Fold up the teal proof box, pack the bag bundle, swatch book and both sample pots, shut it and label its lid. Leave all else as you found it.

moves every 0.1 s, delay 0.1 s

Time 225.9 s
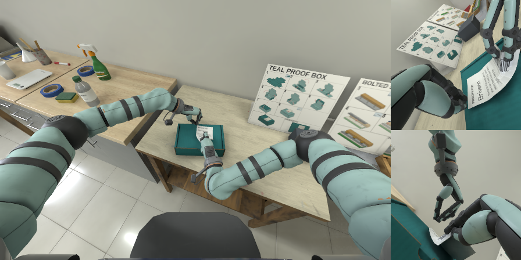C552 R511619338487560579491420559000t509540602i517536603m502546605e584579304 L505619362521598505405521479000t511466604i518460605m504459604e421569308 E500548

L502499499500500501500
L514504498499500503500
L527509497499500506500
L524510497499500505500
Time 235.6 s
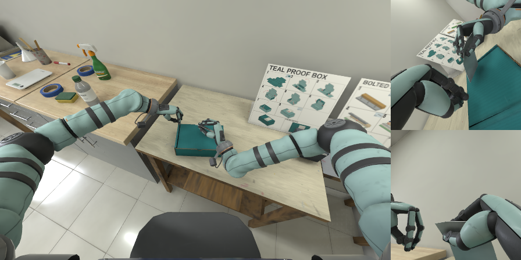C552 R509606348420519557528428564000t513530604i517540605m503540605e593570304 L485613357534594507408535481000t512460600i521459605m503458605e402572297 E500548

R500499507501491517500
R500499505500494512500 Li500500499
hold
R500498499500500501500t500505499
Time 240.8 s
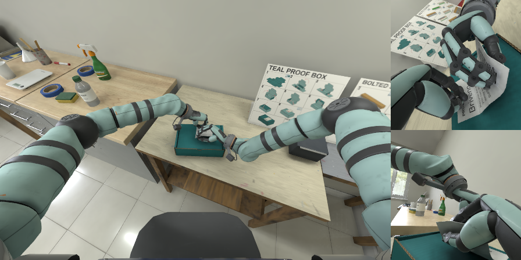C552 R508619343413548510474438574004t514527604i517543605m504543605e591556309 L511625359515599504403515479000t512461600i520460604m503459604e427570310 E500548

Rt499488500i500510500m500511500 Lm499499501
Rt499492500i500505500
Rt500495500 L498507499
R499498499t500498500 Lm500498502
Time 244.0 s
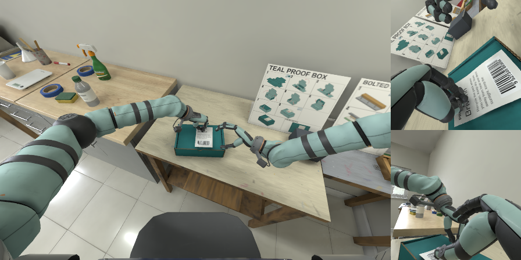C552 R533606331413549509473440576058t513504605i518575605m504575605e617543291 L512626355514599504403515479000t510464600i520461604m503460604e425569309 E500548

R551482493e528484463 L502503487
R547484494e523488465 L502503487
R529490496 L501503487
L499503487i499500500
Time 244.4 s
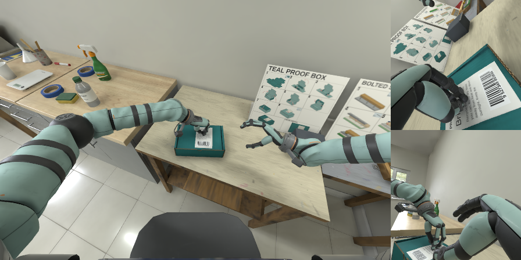C551 R551600329413549508474440576060t513503605i518576605m504575605e626538278 L513626352514599504403515479000t510464600i519461604m503460604e424569310 E500548

R500498500 L498502488
L498502487
L498502486i500501499
L498502486
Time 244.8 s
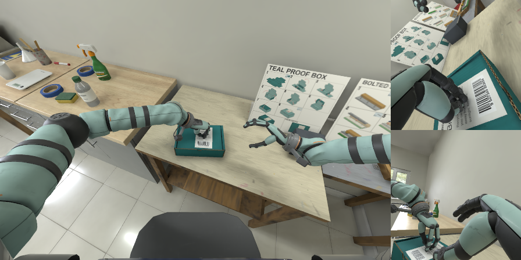C552 R552600328413549508473440576060t513503605i518576605m504575605e627537276 L512626346514599504403515479000t510465600i519461604m503459604e421568309 E500548

L499502487t499502501
L499502487
L498502487m500499501e497497500
L498502487e497497500
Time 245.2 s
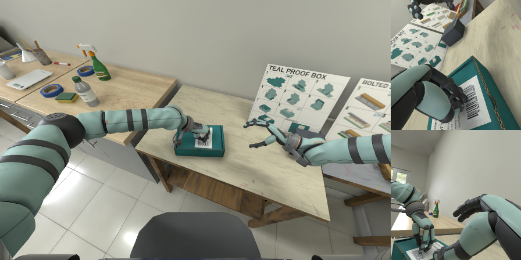C552 R552600328413549508473440576060t513503605i518576605m504575605e627537276 L512626341514599504403515479000t509465600i519461603m502459604e419566308 E500548

L498502487t499501501
L498501487
L498494491
L498486496
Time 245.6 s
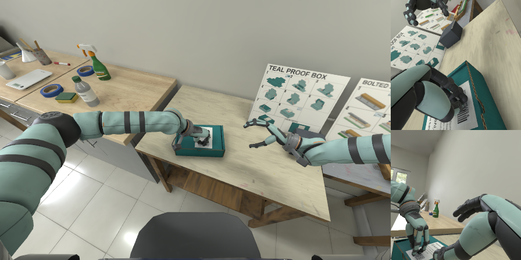C552 R552600328413549508473440576060t513503605i518576605m504575605e627537276 L512625337514599503403514479000t509465601i519461603m502458605e417565308 E500548

L495481499t499500500m500501500
L489481501500500499500
L478483503501500496500t499506502i500498501m501500500
L469487505501500494500
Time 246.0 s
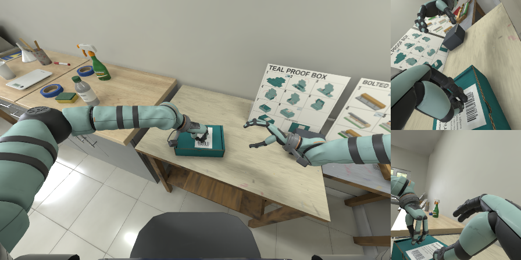C552 R552600328413549508473440576060t513503605i518576605m504575605e627537276 L508618338515599504403516479000t509466601i519461603m502458606e414562308 E500548

L465489506501500494500
L466490507501500495500t501502501
L479494504t502500501i499499501
L494498501500500499500t502501500m500501499
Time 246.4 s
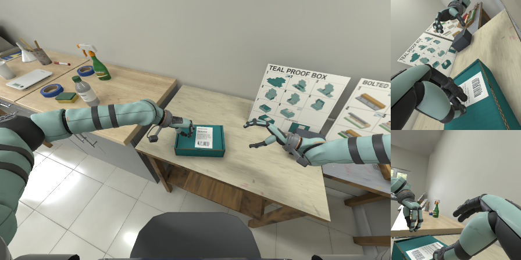C552 R552600328413549508473440576060t513503605i518576605m504575605e628537276 L495614341523597505405524479000t509471603i519459604m503458605e401561300 E500548

L500499499t503490496i498506497m500505497
Lt502500500i499500500m500501500
Lt501499501m500499501
Lt501501502
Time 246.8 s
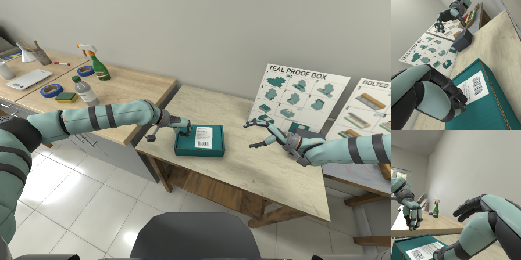C552 R552600328413549508473440576060t513503605i518576605m504575605e627537276 L494614341524597505405524479000t511470603i518459605m503459605e400561300 E500548

Lt501499501
R499498498 Lt501497501
Lt501496500
R499498499 Lt501496500
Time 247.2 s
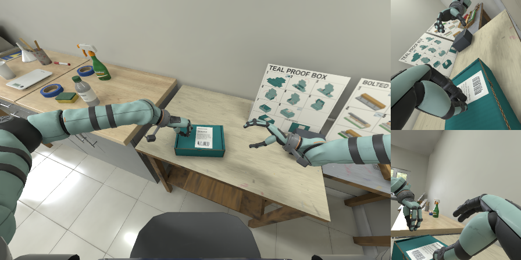C552 R552600328413549508473440576060t513503605i518576605m504575605e628537276 L494614341524597505405524479000t511468604i518458605m503458605e400561300 E500548

Lt502496499i500501499m500501499
Lt503486494i499509496m501505497
L489496500500500498500t502490496i499506498m500502499
L471490503501500496500t501505500i500492501m500489501
L459487505502500495500t501522502i501475502m499477503
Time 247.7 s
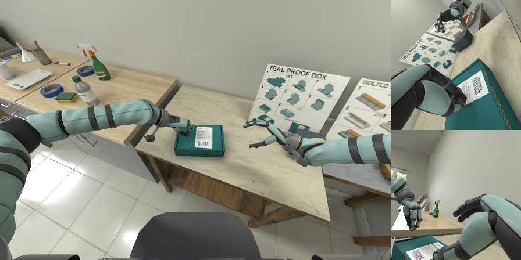C552 R552600328413549508473440576060t513503605i518576605m504575605e627537276 L491613341525597505406526479000t512464603i517458605m504459605e396562296 E500548

L456486506501500494500t501527501i501471500m500476501
L456486506501500494500i500480499
L457486507501500494500i500490498m500489498
L468490505501500495500
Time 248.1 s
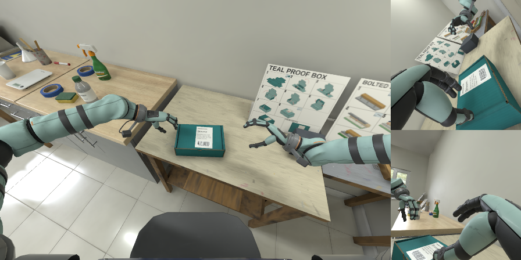C552 R552599328413549508473440576060t513503605i518576605m504575605e628537276 L472607345533594508408534480043t513489605i518432606m503435606e386564285 E500548

L485495502i500498500
Lm500498500
hold
hold
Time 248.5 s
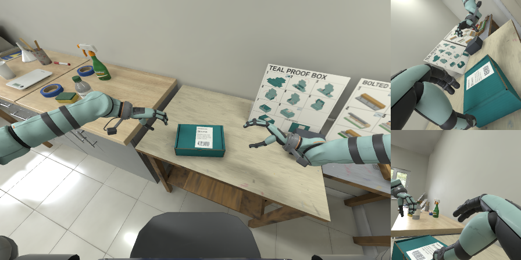C552 R552599328413549508473440576060t513503605i518576605m504575605e628537276 L466605346537593508409538480050t513492604i518429605m503430605e385564283 E500548

hold
hold
hold
hold
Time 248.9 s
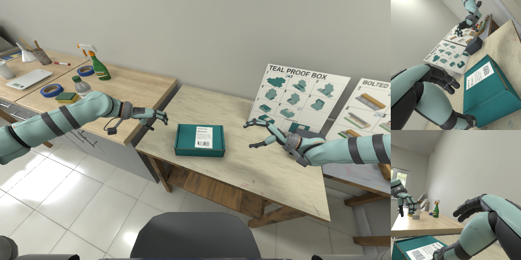C552 R552599328413549508473440576060t513503605i518576605m504575605e628537276 L466605346537593508409537480050t513492604i518429605m503430605e384564283 E500548

hold
hold
hold
hold
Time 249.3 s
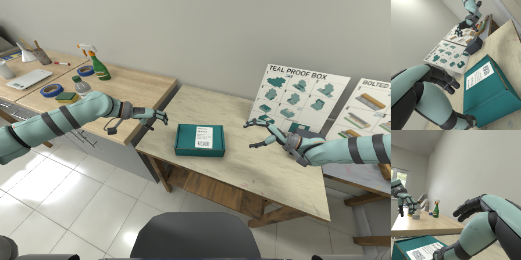C552 R552599328413549508473440576060t513503605i518576605m504575605e628537276 L466605346537593508409537480050t513492604i518429605m503430605e384564283 E500548

done
